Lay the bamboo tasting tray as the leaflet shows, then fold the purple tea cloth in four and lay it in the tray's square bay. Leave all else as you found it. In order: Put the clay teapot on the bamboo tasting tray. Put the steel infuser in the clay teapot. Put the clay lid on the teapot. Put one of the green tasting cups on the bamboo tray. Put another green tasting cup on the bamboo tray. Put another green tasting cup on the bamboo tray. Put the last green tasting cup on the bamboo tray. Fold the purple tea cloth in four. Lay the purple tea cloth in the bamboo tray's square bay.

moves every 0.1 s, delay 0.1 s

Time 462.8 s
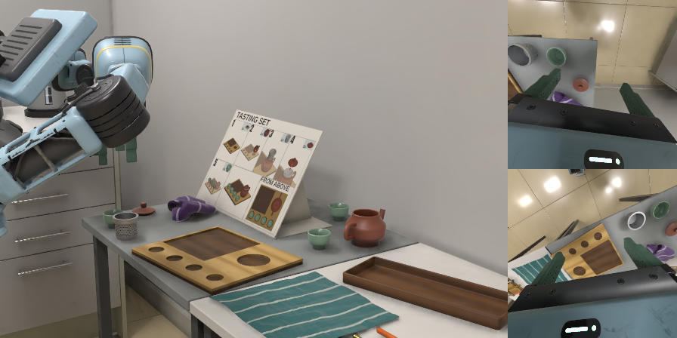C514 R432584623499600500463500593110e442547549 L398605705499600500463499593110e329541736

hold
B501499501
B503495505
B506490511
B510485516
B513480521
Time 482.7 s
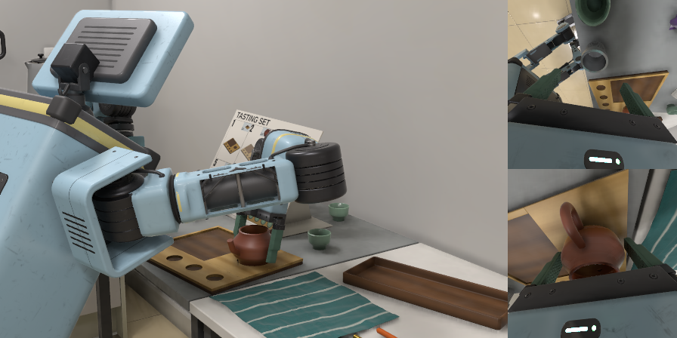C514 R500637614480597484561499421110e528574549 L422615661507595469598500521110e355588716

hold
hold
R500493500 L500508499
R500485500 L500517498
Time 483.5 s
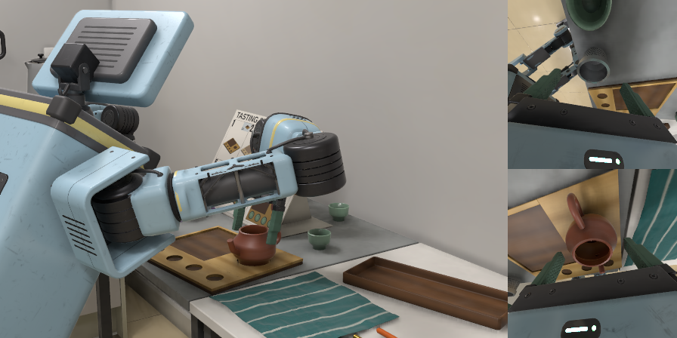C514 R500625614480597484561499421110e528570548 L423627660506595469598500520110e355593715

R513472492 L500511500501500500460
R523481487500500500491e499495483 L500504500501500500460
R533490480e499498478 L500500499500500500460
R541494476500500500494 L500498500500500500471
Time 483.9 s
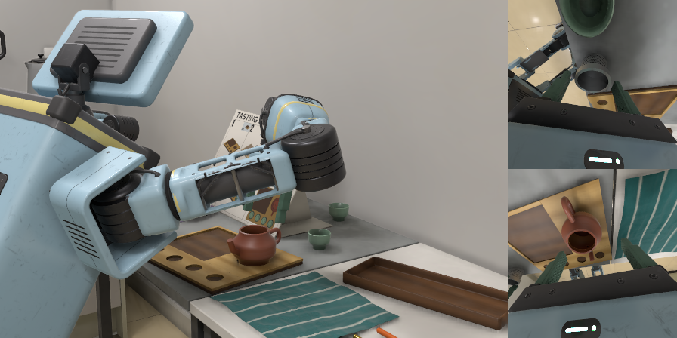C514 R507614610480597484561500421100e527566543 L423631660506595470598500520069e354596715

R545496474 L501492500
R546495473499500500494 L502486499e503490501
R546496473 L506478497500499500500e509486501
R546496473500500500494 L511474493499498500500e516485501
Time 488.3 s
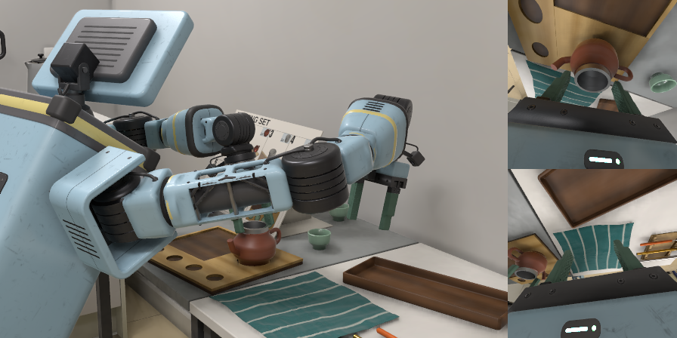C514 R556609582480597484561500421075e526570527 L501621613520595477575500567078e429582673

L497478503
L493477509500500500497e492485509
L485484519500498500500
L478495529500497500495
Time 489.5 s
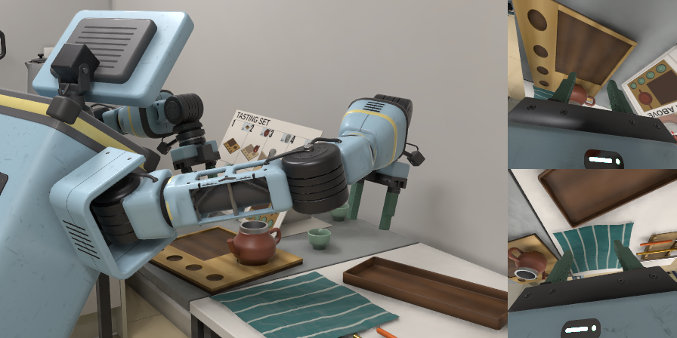C514 R556609582480597484561500421075e526571527 L471616652523595480566500575058e398583704

L464507545500496500500
L464507545500496501495
L465507545501495501500
L465507546501495500496
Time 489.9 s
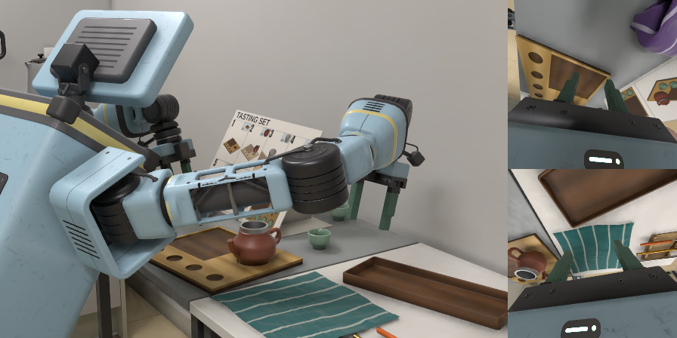C514 R556609582480597484561500421075e526571527 L456619671525595481561500580048e377586713

L465507546500496500500e450503505
L464507546500496500496
L464507545501496500500
L464507545501496501500
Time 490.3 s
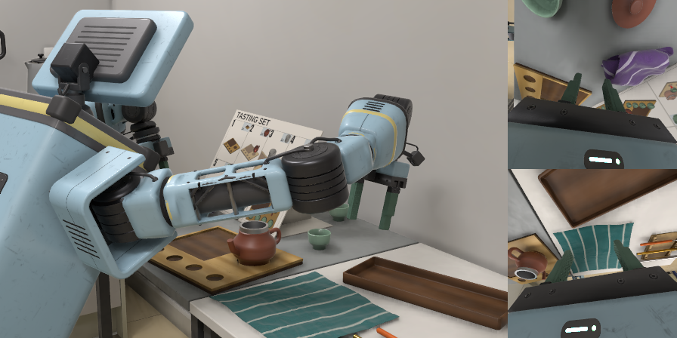C514 R556609582480597484561500421075e526570527 L441622690526595483555500583040e355588716

L468506541500496501500
L471505537500496500500
L479503528501497500500
L486503518501498501500
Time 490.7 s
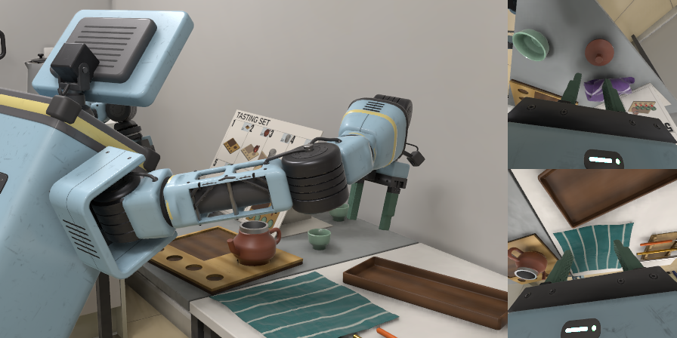C514 R556609582480597484561500421075e526570527 L428624707527595484550500586040e338590714

L494501508
L498500503
hold
hold
hold
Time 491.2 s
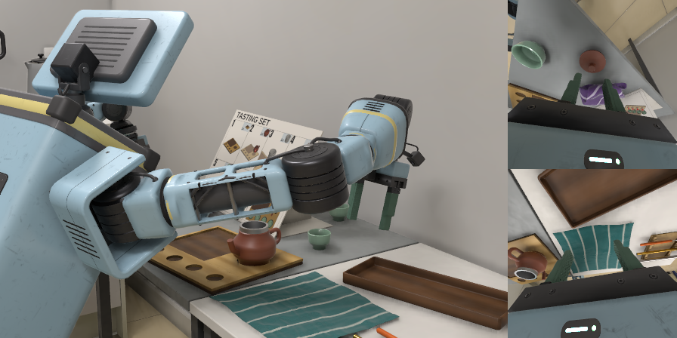C514 R556609582480597484561500421075e526570527 L425625711526595485549500587040e335590713

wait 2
L502507498
L503514496e499501500
L504521495
L504524496
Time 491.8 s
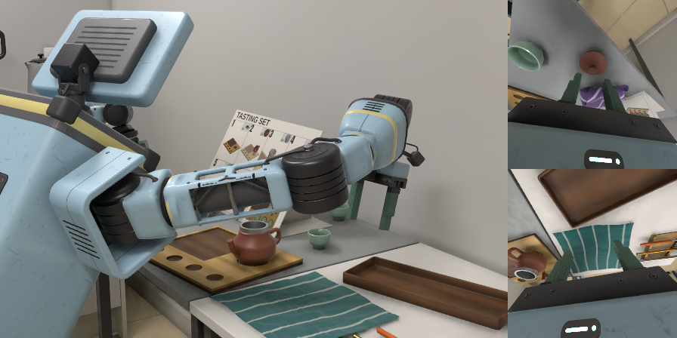C514 R556609582480597484561500421075e526571527 L426629709526595485550500587040e335591713

L503523497
L501518499500500500460
L500510500
hold
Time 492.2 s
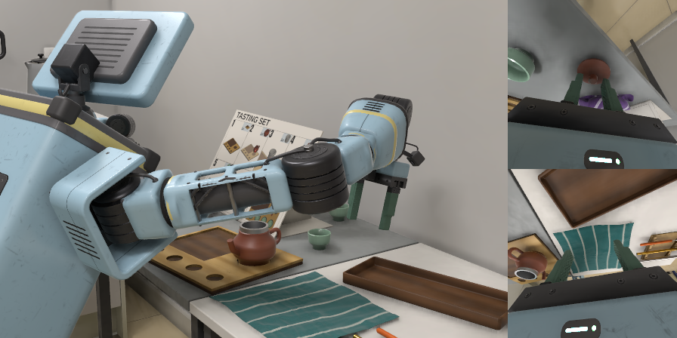C514 R556609582480597484561500421075e526571527 L427637708526595485550500587028e336593713

L500500500
hold
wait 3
L500498500
L500492500
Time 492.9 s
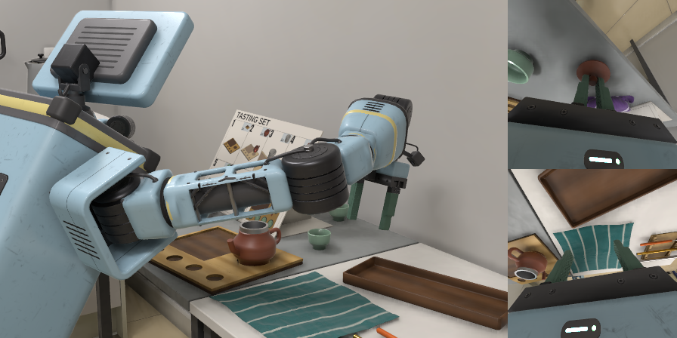C514 R556609582480597484561500421075e526571527 L427638708526595485550500587015e335594713

L501485499
L505477494
L510473487499501500500
L519475476499502500500
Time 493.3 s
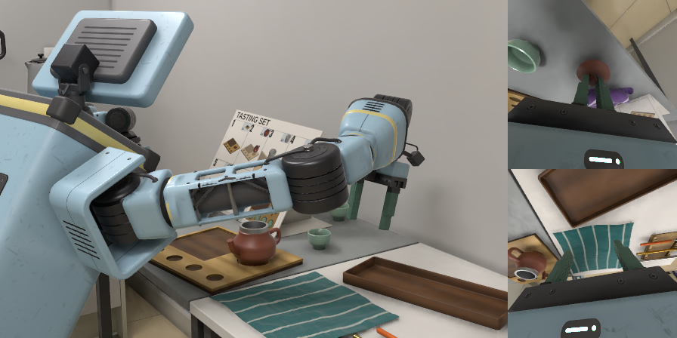C514 R556609582480597484561500421075e526571527 L429630707527595485550500587015e337592713

L527482466500503500500e529492506
Re499496500 L533487459500503500500e537492505
L535489456499504500500e544493503
L536490455499504499500e545495501
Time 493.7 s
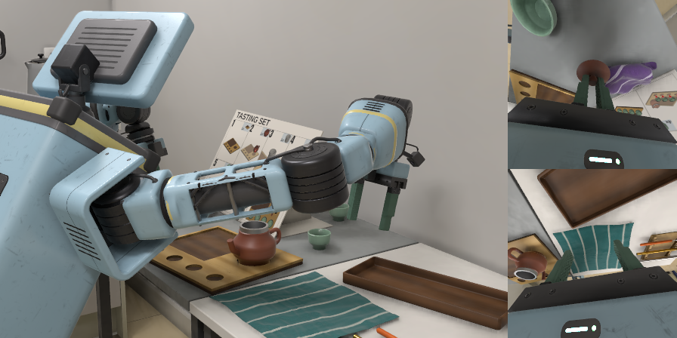C514 R556609582480597484561500421075e526570527 L440623692526595484553500585015e349589715

L536491454500504499500e548495498
L535490454500504500500e551492494
L536489454500504500500e551492491
L535491455499503500500e550491487
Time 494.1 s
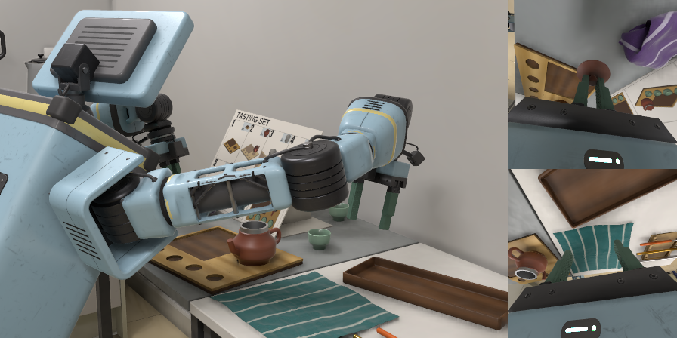C514 R556609582480597484561500421075e526570527 L455619672525595482558500581015e370586714

L535491455499503500500
L536490455500503499500
L536490454500504499500
L536490454500504500500
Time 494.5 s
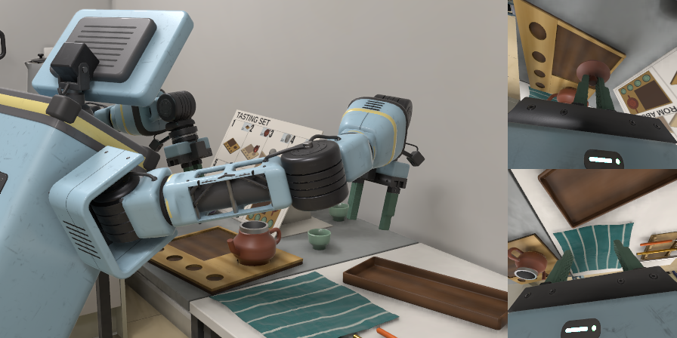C514 R556609582480597484561500421075e526569527 L470615653524595481562500579015e392582707

L536490454499504500500e544488469
L535490455500503499500
L535490455500503499500
L534490455500504499500
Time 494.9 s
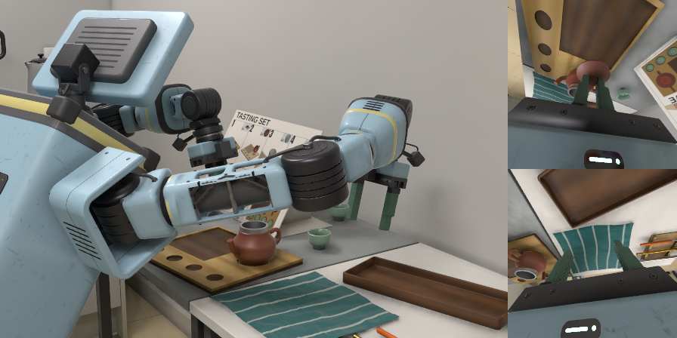C514 R556609582480597484561500421075e526570527 L485611633523595480566500575015e412578694

L533491458499504499500
L528492465e526491464
L521496474500502500500e517492471
L513502484
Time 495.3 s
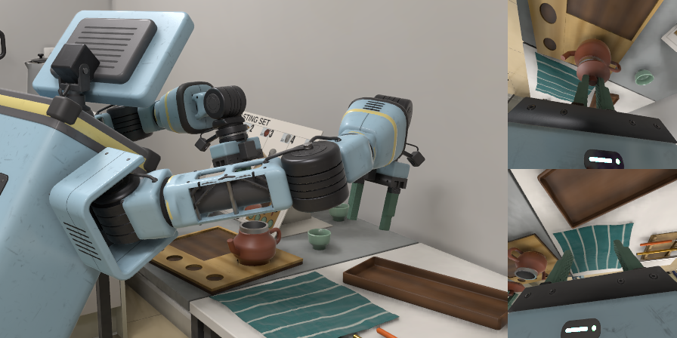C514 R556609582480597484561500421075e526570527 L498607617522595479569500572015e426574677

L506508492
L502507498
hold
hold
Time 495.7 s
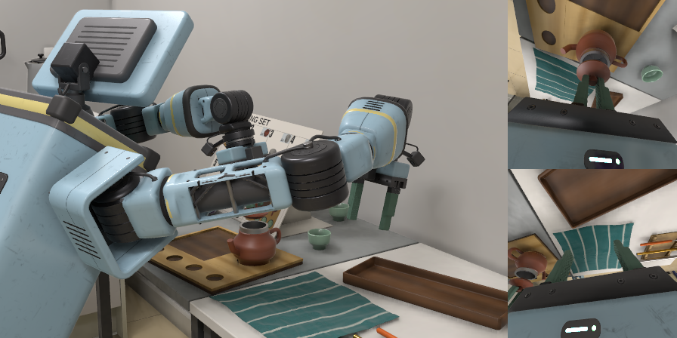C514 R556609582480597484561500421075e526569527 L501609613522595478570500571015e429574672

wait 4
L501506500
L501512500
L501514499
L500512499
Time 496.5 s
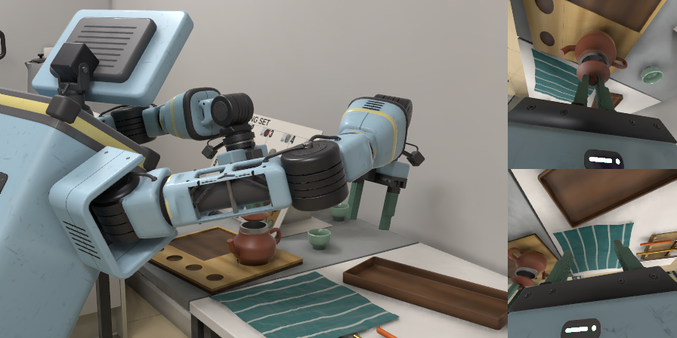C514 R556609582480597484561500421075e526569527 L501612613522595478570500571015e429576672

L500510500
L500507501500500500516
L500504500
hold
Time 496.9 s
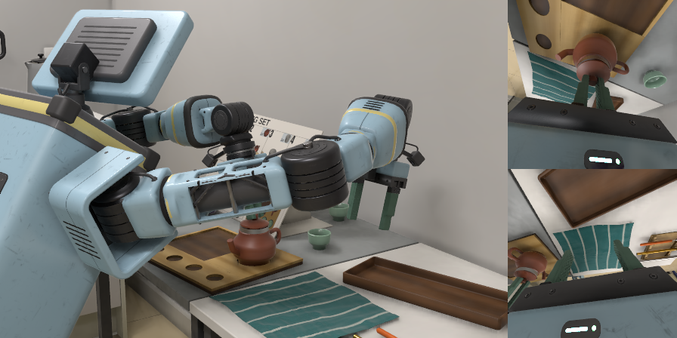C514 R556609582480597484561500421075e526569527 L501616613522595478570500571015e429578673

hold
hold
hold
R498502507 L500492500
R495504516500499500500 L499483501
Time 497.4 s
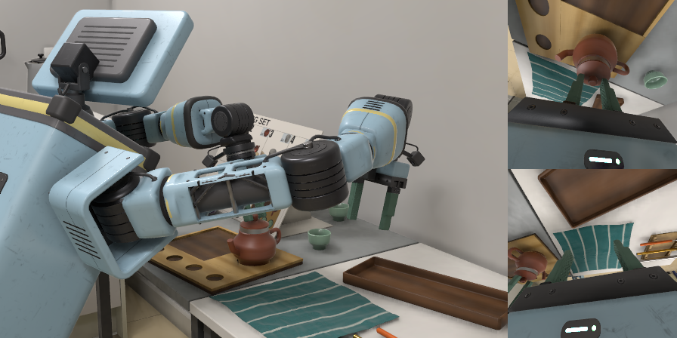C514 R556609582480597484561500421075e526569527 L501616613522595478570500571031e429579672

R492506529501498499500 L496477503500501499500
R489509540502498498500 L491476507500502499506
R486511548501497498500 L481485514501505500500e488491518
R485512552501496498500 L472495521501507501512
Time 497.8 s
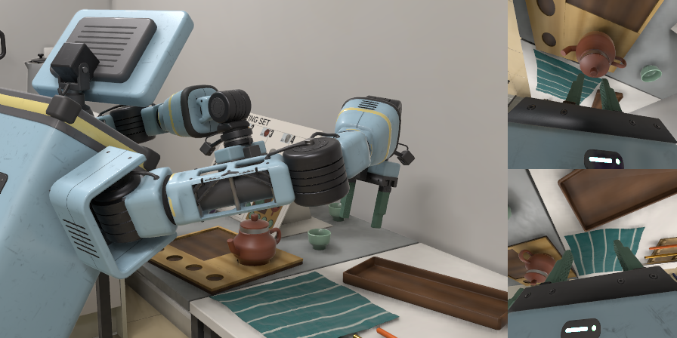C514 R553612593481597485563500422075e527569534 L499608614522595478571500570031e428575674

R484513555502496499500 L462504529502509501500
R484512555502497499500 L456508533502511501506
R485512555502497498500 L453510535502512501500e465511540
R485512554502497498500e492500547 L453510535502512501507e461509538
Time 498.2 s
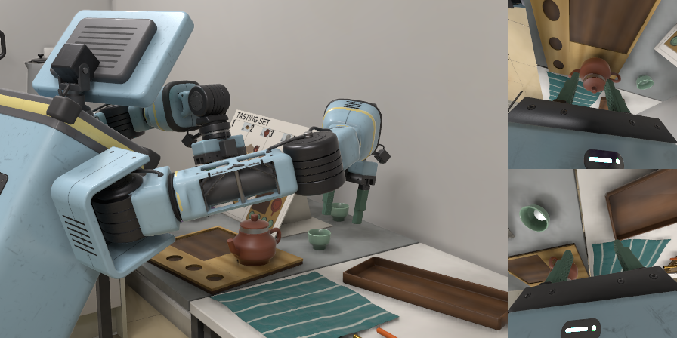C514 R546617616484598485567500426075e527570552 L484608626518596478580499560049e418576688

R486512549502497498500 L453510535502512501500
R487510543502497498500 L453509535502512501506
R491508532 L452511535502512502500
R494504521501499499500 L453510535502512502506e455510524
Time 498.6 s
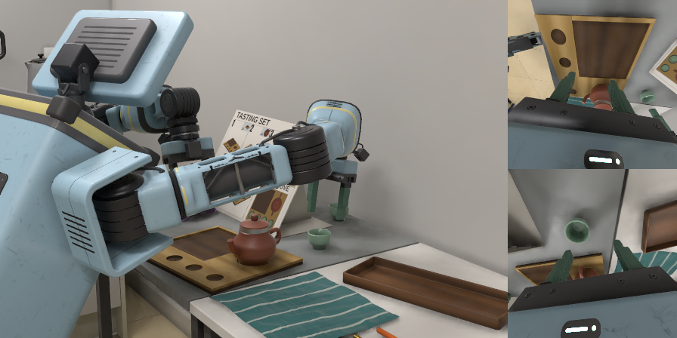C514 R540622637487598487570500429075e523571571 L464612641514597478589498545062e400581703

R497502510 L453510535502511501500e450508522
L453510535503511501507
L453510535503512501500
L453510536502512501500
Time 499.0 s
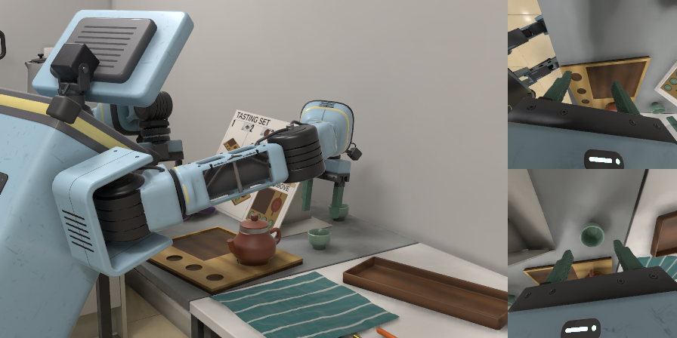C514 R538623643488599488571500430075e521572576 L444616656508597479595498530075e379586712

L453509536502512501500
L453510535503512501500e443505503
R500500500 L457509532503511501500e448502499
L462508529502509501500e453502496
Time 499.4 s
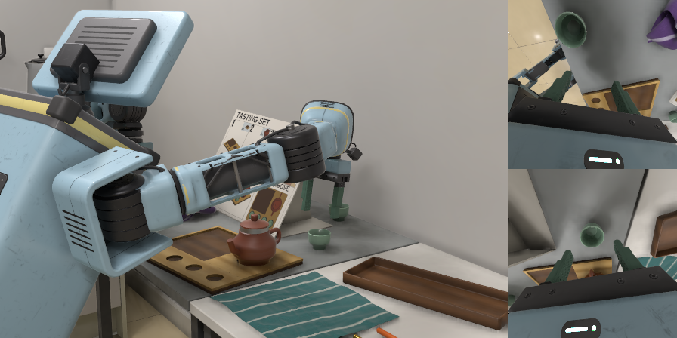C514 R538623643488599488571500429075e521572576 L424621672504598481599498512075e355590716

L472506522501507501500e467500495
L481504514501504501500e479500496
L491501507501502501500
hold
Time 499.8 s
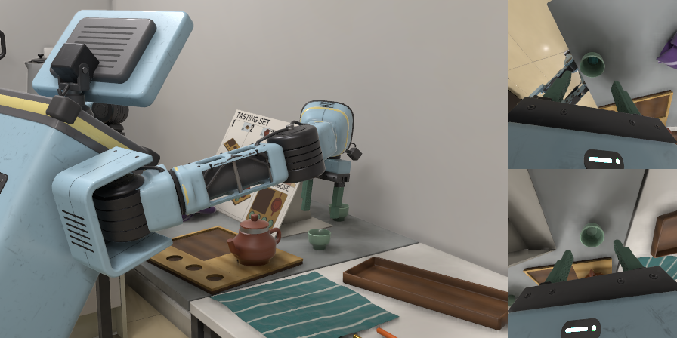C514 R538623643488599488571500429075e521572576 L411623681501598482600499501075e340590714

hold
hold
hold
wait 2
R500508499
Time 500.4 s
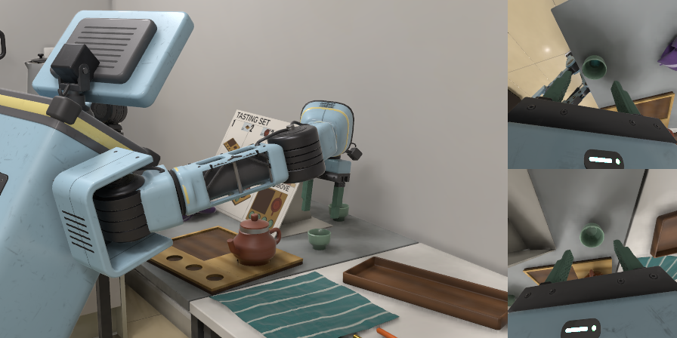C514 R538623643488599488571500429075e521572576 L411623682500598483600500501075e339590714

R500517499
R500526498
R499530499
R499528499
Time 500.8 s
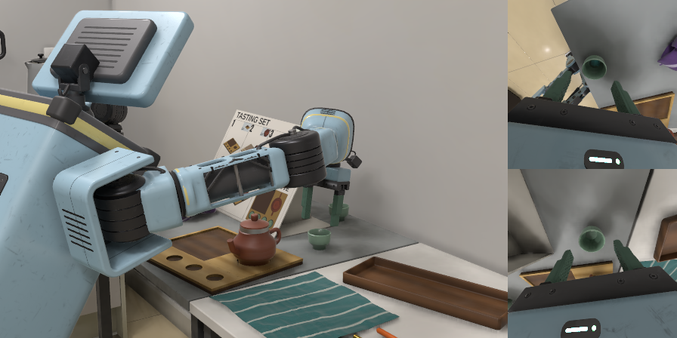C514 R538630642488599488571500429075e522575575 L411623682500598483600500501075e339590714

R500522500
R500511500
R500504500
hold
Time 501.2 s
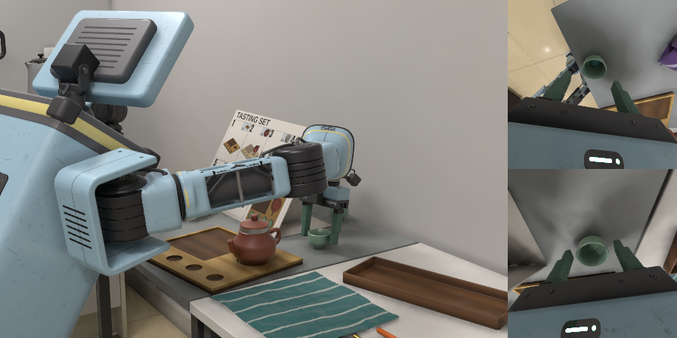C514 R538639642488598488571500429075e523579575 L411623682500598483600500501075e339590714

R500500499500500500464
hold
R500499500
hold
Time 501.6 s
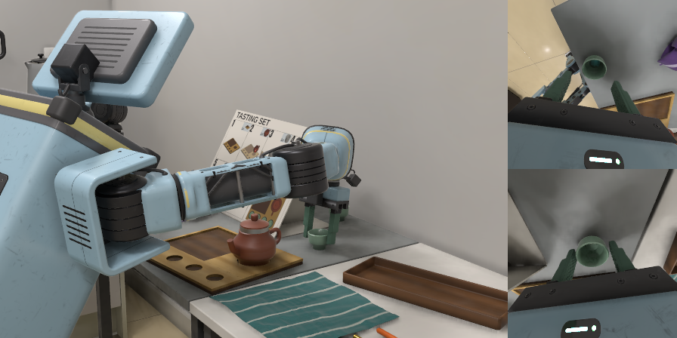C514 R538639642488599488571500429053e523579575 L411623682500598483600500501075e339590714

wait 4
R500499500
R500493500
R500485500
R497475500
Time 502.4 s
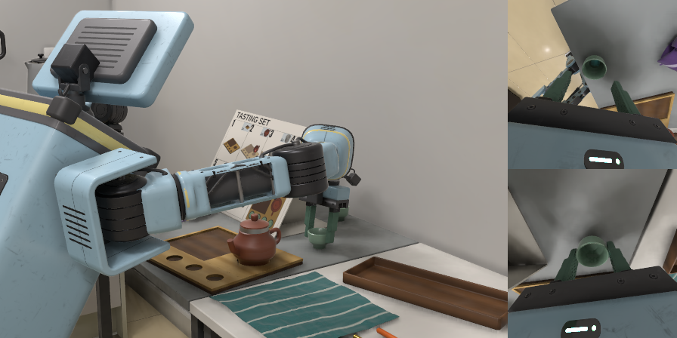C514 R538638642488599488571500429052e523579575 L411623682500598483600500501075e339590714

R492469500
R482470499
R471476498e500484493
R459484497e500484491
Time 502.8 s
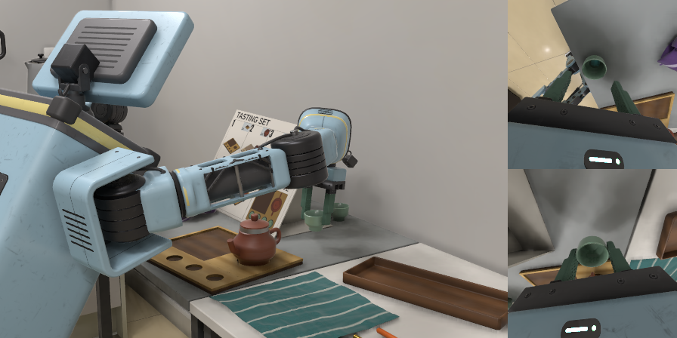C514 R534626642488599488571500429052e523573573 L411623682500598483600500501075e339590714

R450490497e500488492
R446495495
R445493494
R445497491
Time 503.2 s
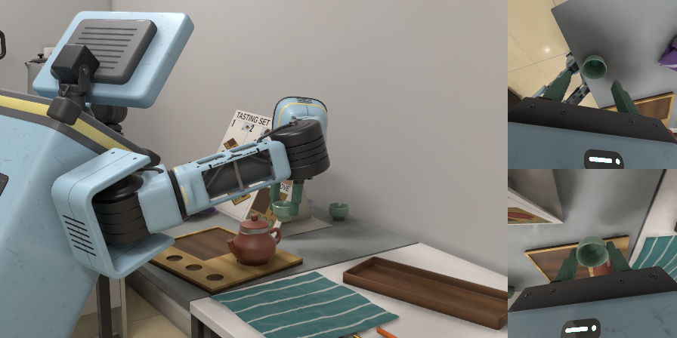C514 R514621640489599488571499430052e523568570 L411623682500598483600500501075e339590714

R446499489
R448503485
R448505482
R449507478e499496500
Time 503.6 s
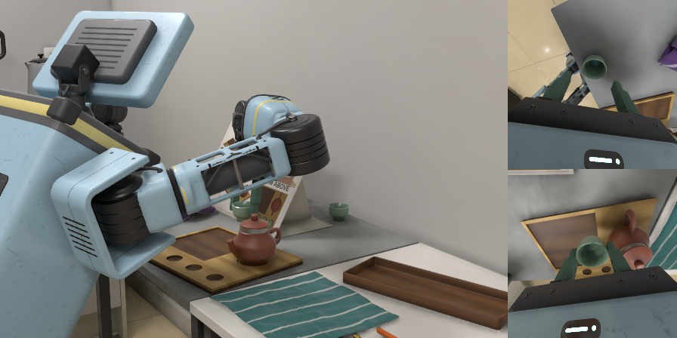C514 R492621635489599488571499430052e522566569 L411623682500598483600500501075e339590714

R451509476500500501500e498494501
R452511474e498495502
R454512474e498498505
R461510478e497497507 L500500500
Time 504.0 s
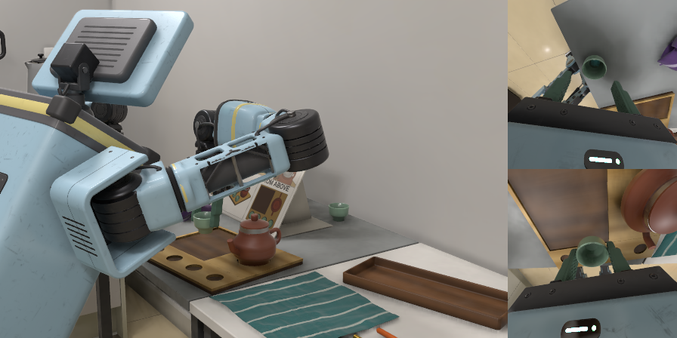C514 R471624625488599488571499429052e522563569 L411623682500598483600500501075e339590714

R470509483
R482511490
R491512495
R497508498
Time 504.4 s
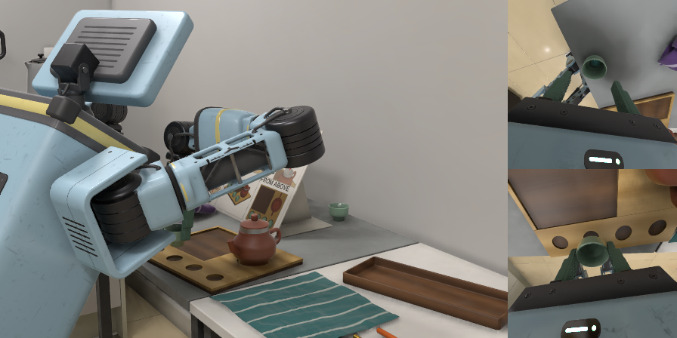C514 R457628617488599487571499429052e520563573 L411623682500598483600500501075e339590714

hold
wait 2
R500500501
hold
hold
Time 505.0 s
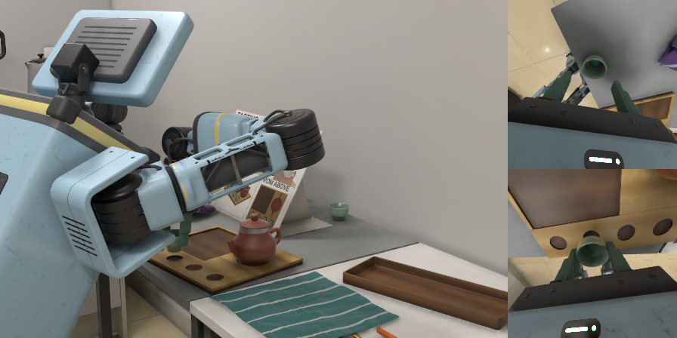C514 R457631617488598487571500429052e520564573 L411623682500598483600500501075e339590714

hold
R500505500
R499510500
R499513499
R499512500
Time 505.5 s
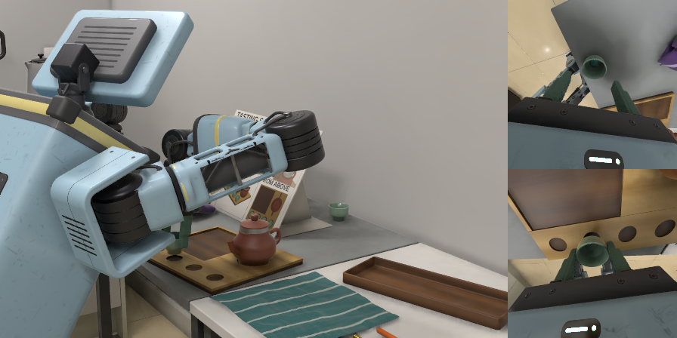C514 R457633617488598487571500429052e521565574 L411623682500598483600500501075e339590714

R500509500
R500507500500500500517
hold
hold
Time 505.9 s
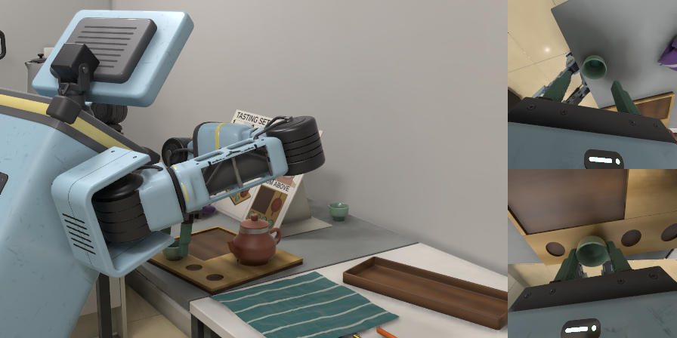C514 R456637617488598487571500429060e521568575 L411623682500598483600500501075e339590714

hold
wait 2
R500492500 L501508499
R501483500 L501517497
R502472500501501500500 L501525497
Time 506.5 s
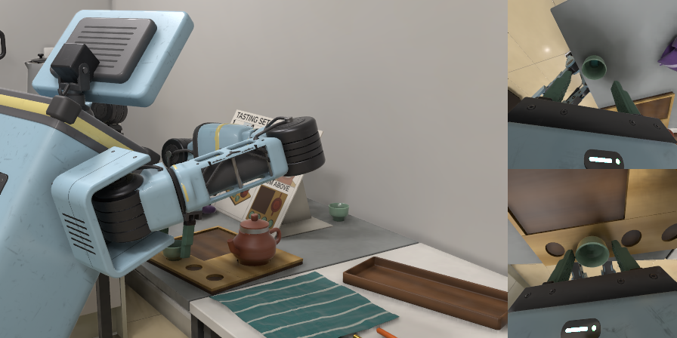C514 R456636616488598487571500429069e521567575 L411624682500598483600500501075e339590714

R506464501501503500503 L501529497
R518461502501508499500 L501527498
R531463502502513499506e503483469 L500520499500500500465
R541465503503518499500 L500511500
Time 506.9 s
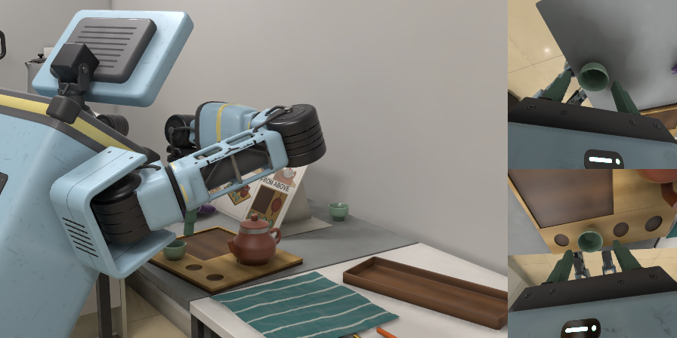C514 R460622617488599489567500426072e521561569 L411636680500598482600500501075e338595713

R545469505504521498500
R548476508505524499500
R548483511506526501500 L500499500
R550491514508528502500 L501493500
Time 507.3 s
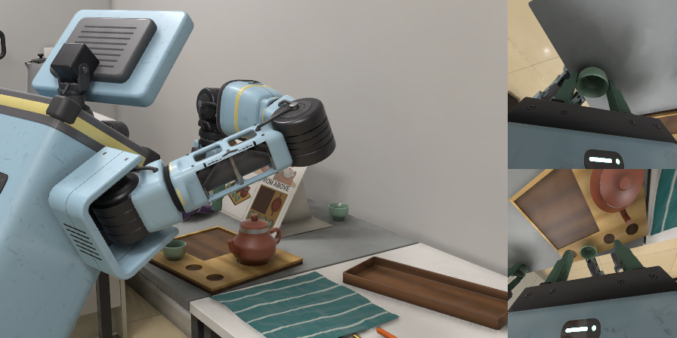C514 R478609619488599499542504409075e523557553 L411638680500598482600500501052e338596713

R550496517509530503500e504508476 L501485500
R551500519510532504500e503508480 L502475499
R552501520510532504500e503509483 L505469496500499500500
R551503520510532505500e503511487 L513470490500498500500
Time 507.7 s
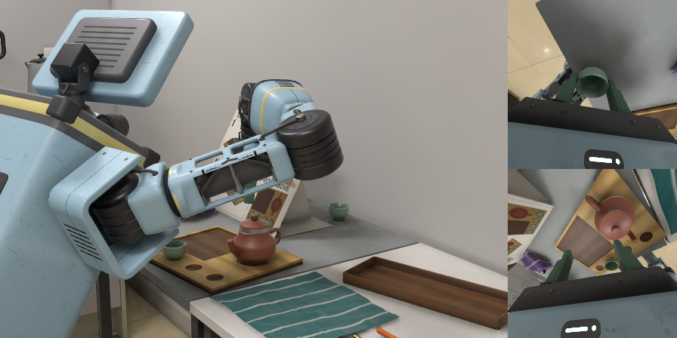C514 R500606627486598517498517402075e525561543 L412632680500598482600500501052e339594713

R550504522511532506500e503511491 L522475484500497500500
R549506525511531507500e503511496 L532482476499496500500
R546507527512530508500e503510502 L540487470499494500500
R542511531512530510500e503511507 L543491468500494500500
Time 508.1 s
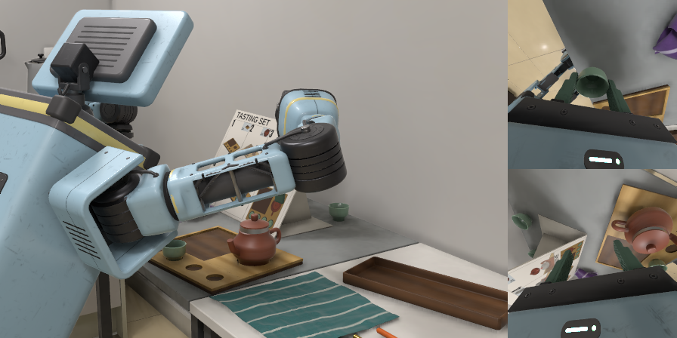C514 R521608636490592537452528417075e526565539 L420621674501598483600500505052e352590715

R540514535513530512500 L544490467500494500500
R537517540514528514500 L544490467499493500500e554489490
R535518543515527515500 L544490467499493500500e552488486
R533520545515526516500 L544491468500493500500e551489482
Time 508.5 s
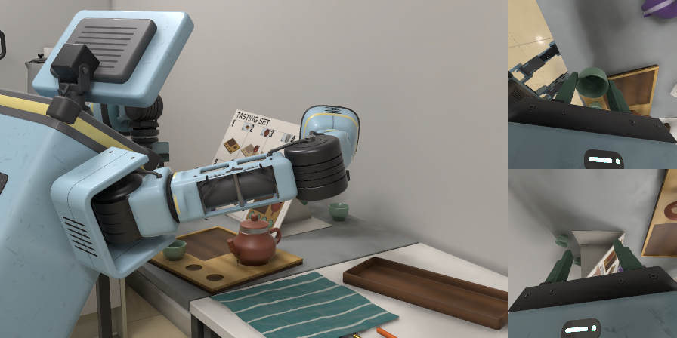C514 R539614650495583556417528451075e528571544 L439617660502598483599500515052e377586713

R530520546515525516500 L543492467500494500500e547489480
R524519545514521514500 L540494466500494499500e544490477
R517516542511517511500 L535496464500493499500e541492475
R511514540508513509500 L529501461499493500500e536493475
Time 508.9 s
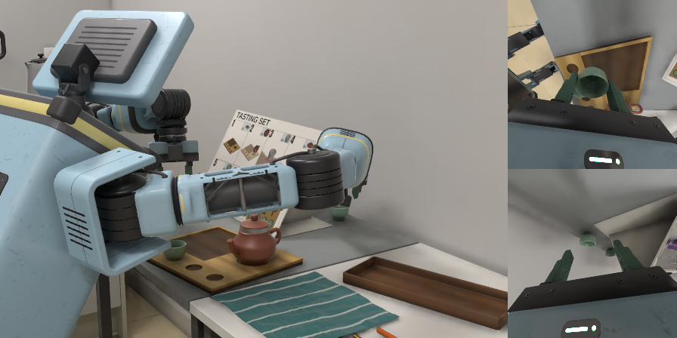C514 R552622669501569572401513489075e528579556 L457614646504599483597500524052e398581704

R506512538507509507500 L523506459499493500500
R502509532505506505500 L517511457500494499500
R499507523503503504500 L511516453500494500500
R498502512 L506519451500494500500
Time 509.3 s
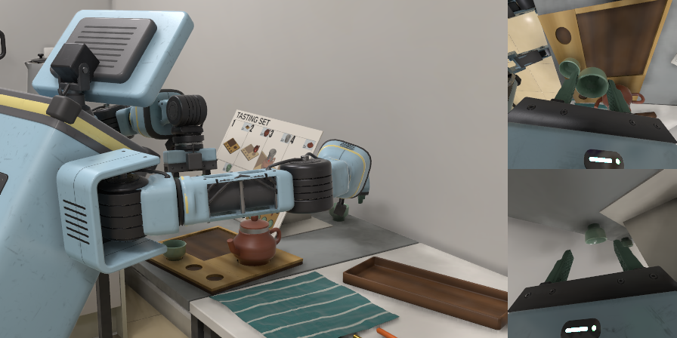C514 R557628684505563578400502505075e525586570 L467616628506599484594500534052e413580693

R499501504 L503521453500494500500
L501519459499494500500
L500517467499495500500
L500515480
